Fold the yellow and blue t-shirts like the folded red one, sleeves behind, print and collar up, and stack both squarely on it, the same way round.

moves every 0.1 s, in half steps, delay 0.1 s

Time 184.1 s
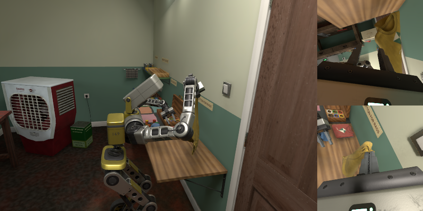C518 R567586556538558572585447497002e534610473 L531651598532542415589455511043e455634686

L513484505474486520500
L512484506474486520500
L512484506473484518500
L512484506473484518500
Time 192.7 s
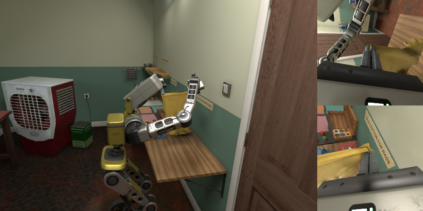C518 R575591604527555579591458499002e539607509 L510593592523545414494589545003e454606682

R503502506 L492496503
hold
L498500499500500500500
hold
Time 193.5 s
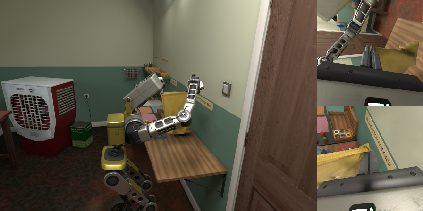C518 R575592606526555579591458499002e539607511 L508592593522547414489588545003e453606682

hold
hold
hold
hold
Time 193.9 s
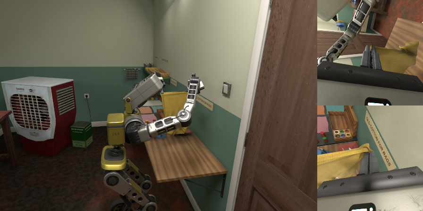C518 R575592606526555579591458499002e539607511 L508592593522547414489588545003e453606682

hold
hold
hold
hold
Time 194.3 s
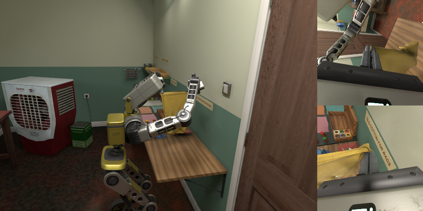C518 R575592606526555579591458499002e539607511 L508592593522547414489588545003e453606682

hold
hold
hold
hold
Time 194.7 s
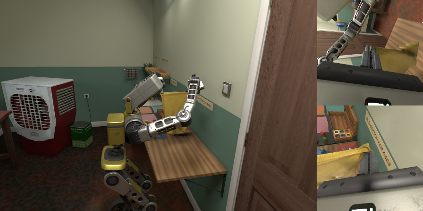C518 R575592606526555579591458499002e539607511 L508592593522547414489588545003e453606682

hold
hold
hold
hold
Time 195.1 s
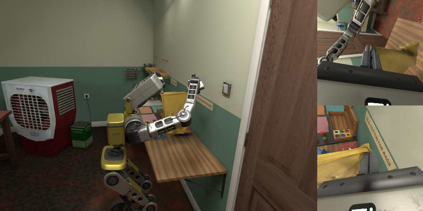C518 R575592606526555579591458499002e539607511 L508592593522547414489588545003e453606682

hold
hold
hold
hold
hold
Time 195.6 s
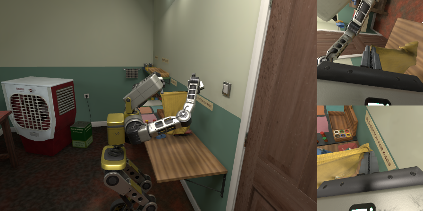C518 R575592606526555579591458499002e539607511 L508592593522547414489588545003e453606682

hold
hold
hold
hold
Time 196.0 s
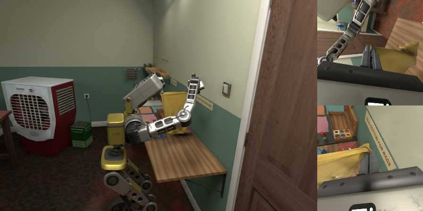C518 R575592606526555579591458499002e539607511 L508592593522547414489588545003e453606682

hold
hold
hold
hold
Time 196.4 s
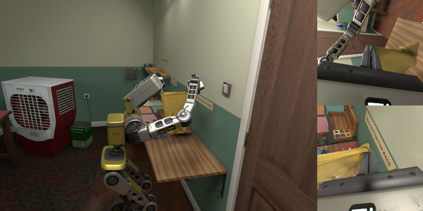C518 R575592606526555579591458499002e539607511 L508592593522547414489588545003e453606682

hold
hold
hold
hold
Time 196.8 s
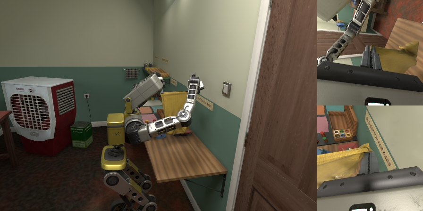C518 R575592606526555579591458499002e539607511 L508592593522547414489588545003e453606682

hold
hold
hold
hold
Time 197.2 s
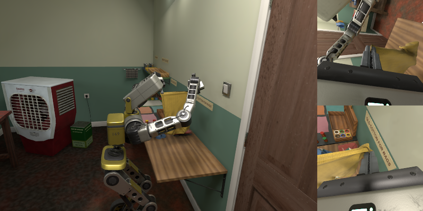C518 R575592606526555579591458499002e539607511 L508592593522547414489588545003e453606682

R500498509 L495500509e491500500
R498498521502500501500 L493500521
R492500537 L490502537
R491504547504500500500 L489504548
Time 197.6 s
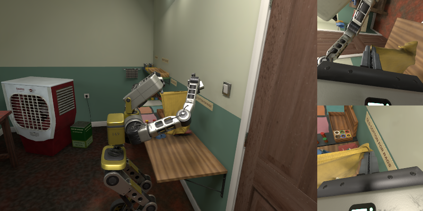C518 R574592610525555580591459500002e539606514 L508592596522547414489588545003e451608683

R488506557506500501500 L486508558
R489510560508500502500 L484510562
R489512560 L484514562502502501500
R491518556504502500500 L486522558
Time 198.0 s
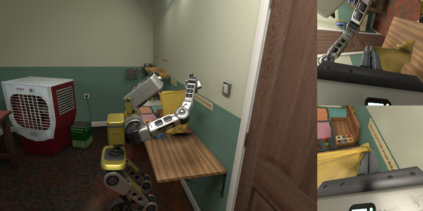C518 R572593620524552582591459499002e538606520 L505593606522546414489589545003e447613685

R490532554 L488538554504502502500
R492548550 L489552548506502501500
R496554534500500500500 L493558526506502501500
R500552509499500502500 L500554500
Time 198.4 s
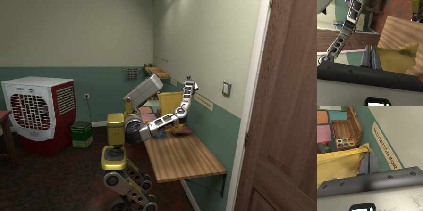C518 R569600632524551583591459498002e536609528 L503600618521549415488587547003e442622686

R507548477496502503500 L505550469505502503500
R513544453493502501500 L510546446506500501500
R516544438492500503500 L512544437506500501500
R516542434491500504500 L513540435
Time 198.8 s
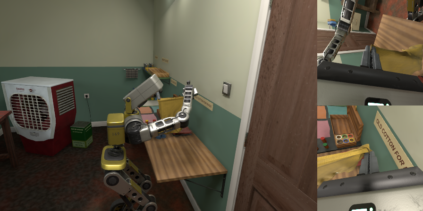C518 R570610629524553581592460499002e539615523 L504611613520552417488585550003e441624686

R515540436491500504500 L511538436506502501500
R514536438491500504500 L510536438508502502500e527464496
R516534438490500506500 L512534438508500502500
R516532438489500508500 L512534438508500502500
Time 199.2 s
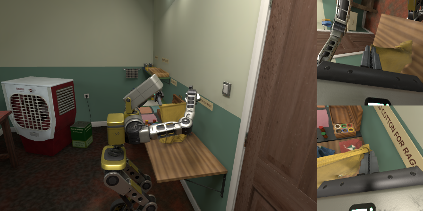C518 R573619614522559578593463502002e543621509 L507620598520557420487582555003e447617685

R514532438490500506500 L510536438508502502500
R514534438490498506500 L509536439508502502500
R515538440488498505500 L510538442508500502500
R513540444488500505500 L509540444508500502500
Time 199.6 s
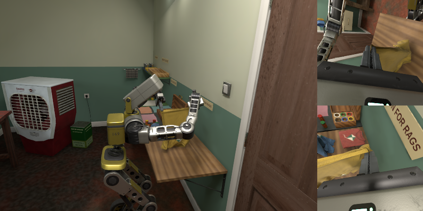C518 R576626601517566573594468506002e543624500 L510627586519562424486579560003e457608683

R513542444488500505500 L508542446508502502500e550454474
R513542444488500505500 L508546446508502502500e550452469
R514544447487500504500 L509548448508500502500
R512544450489502503500 L507544452506500501500
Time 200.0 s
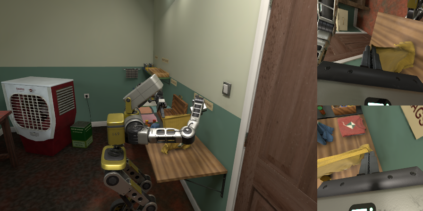C518 R578635589515572568595472509002e543627493 L512636574518566427484575565003e468598676

R508528468492502503500 L502528470504502502500
R504510488497500501500 L497512487502502501500
hold
hold
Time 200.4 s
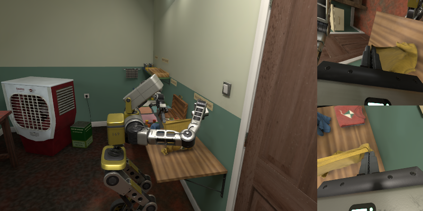C518 R579640584513575564596473511002e543629490 L513641569518568429484573566003e472595673

hold
hold
hold
Le514524507
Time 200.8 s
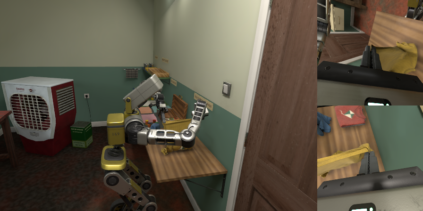C518 R579640584513575564596473511002e543629490 L513641569518568429484573566003e472595673

Le523542512
R503500499 Le525546513
Le526546511
Le527548509
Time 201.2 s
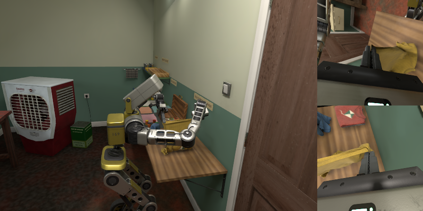C518 R579640584513575564596473511002e543629490 L513641569518568429484573567003e476602675

Le526548507
Le525548504
Le524546501
Le525548499
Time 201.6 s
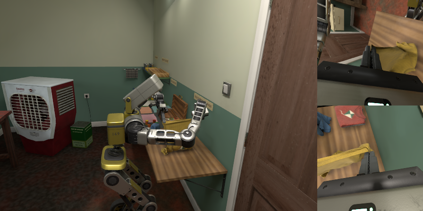C518 R579640584513575564596473511002e543629490 L513641569518568429484573567003e481611676

Le527550496
Le528554494
Le531558489
Le528558490
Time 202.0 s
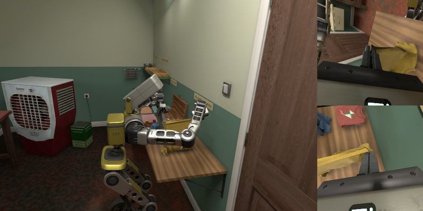C518 R579640584513575564596473511002e543629490 L513641569518568429484573567003e488625675

Le528554485
R505512487497502501500 L501514485502502501500
R509530466492502503500 L505534464505502503500
R511546452489500503500 L507548452508502502500
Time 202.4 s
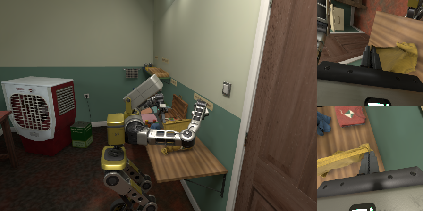C518 R580641583513576563596474511002e542630488 L514643568517569430484572567003e495632671

R513552448488500505500 L506550449508500502500
R512552450488500505500 L505550451508500502500e552526448
R512550450489500503500 L505552451508502502500e547524448
R512550450487500503500 L506552449508502502500
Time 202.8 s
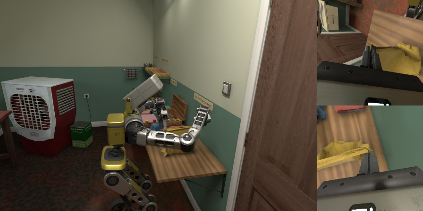C518 R582651573511581558597478513002e541633484 L515652558517573434482568571003e503634663

R511552449487500504500 L506552449508502502500
R512552450488502505500 L506552449508502502500
R512550450489502503500 L505550451508502502500
R512550450487500503500 L505550451508502502500
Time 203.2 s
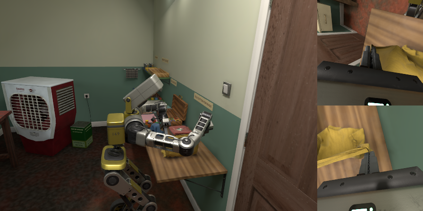C518 R584663562507587550597483515002e539637478 L518664547515578439482563576003e513638649

R511548449486500502500 L506550449510502503500
R511550447485500503500 L506550449510502503500
R511548447485500503500 L504548448510502503500
R512548450483502502500 L506548449512502504500
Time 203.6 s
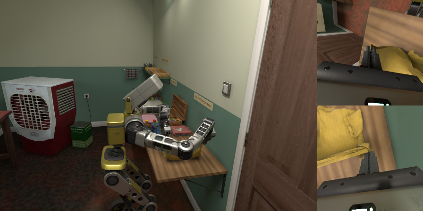C518 R586673551505591541597487518002e538639474 L520674536514582445481557580003e518641636

R512548450483502502500 L506548449512502504500
R512550450485500503500 L503550450512502504500
R513550448486500502500 L503550450510502503500
R513548448484502501500 L506550449510502503500
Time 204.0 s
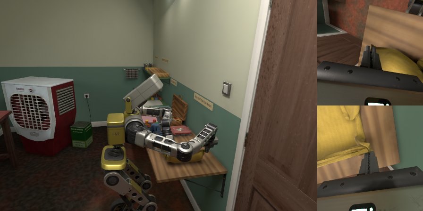C518 R589684541503595530598491519002e537641473 L522684526512587453479549585003e521643622

R511548449483502502500 L506548449512502504500
R511550449483500502500 L503548450512502504500
R511550449486500502500 L503548450510502503500
R512544455486500502500 L502546452510500503500
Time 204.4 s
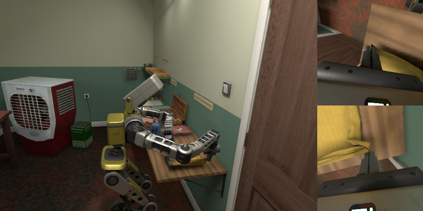C518 R590693531501598519598495520002e536642472 L524693517510591460478542588003e521645611

R510538458486500502500 L501540458508502502500
R508530468488500501500 L500530466505502503500
R507522479 L499522475504502502500
R504512488496502500500 L498512483502502501500
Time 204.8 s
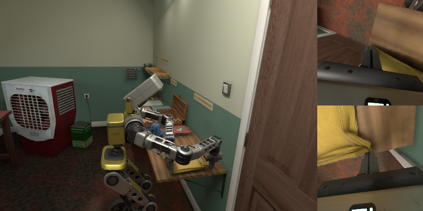C518 R592702522500600509598499520002e536645472 L526702508509594466477535591003e520648598

R503504495 L496506491
L493502496499502502500
R502498501501500498500
L495500497
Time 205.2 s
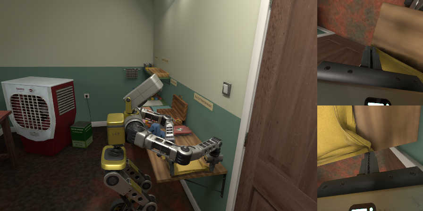C518 R592704521499600508598499520002e536645472 L526703507509594467477534591003e519648597

L500500500500500500500
hold
hold
hold
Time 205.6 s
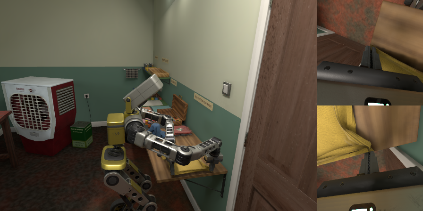C518 R592703521500600508598499520002e536645472 L527703508509594467477534591003e519648598

hold
R502498501500500500514 L493500496499502502514
R502498501500500500508 L492502494501504503507
L494502495
R500500500501500498506 L497500496502502501510
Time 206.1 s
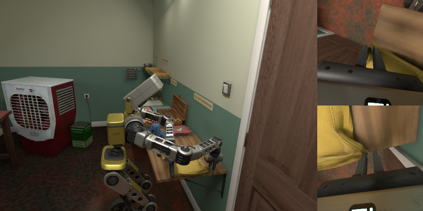C518 R593703521500600508598499520014e536645472 L526703507508594468478533592010e519648597

R500498500 L499500497504500502500
R500498500502498501512 L501498494504500502503
R500494500 L502496492
R501488498504500500500 L502492492
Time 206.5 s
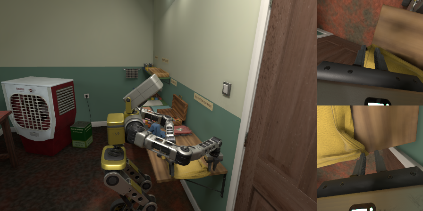C518 R593703521500600509598498521023e536645472 L526703506507595470478531592023e519648595

R502478496504500500500 L503484490498500499500
R502470496504500500505 L503478486496500498500
R503468495504500502500 L505472487496500500500
R502468492505500503500 L506470489497502501503
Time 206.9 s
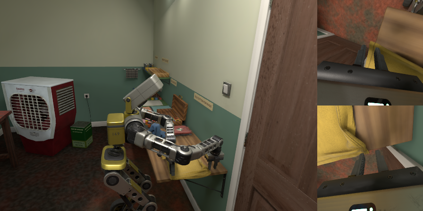C518 R593699520500599512598498521028e535643471 L526700504507595468478532592023e519646593

R502472492508504502500 L504468497501506498500
R502476492512508504500 L502470505504512497500
R500480491513510505500 L503468515506516497500
R501482489513512505503 L505466525506518497503
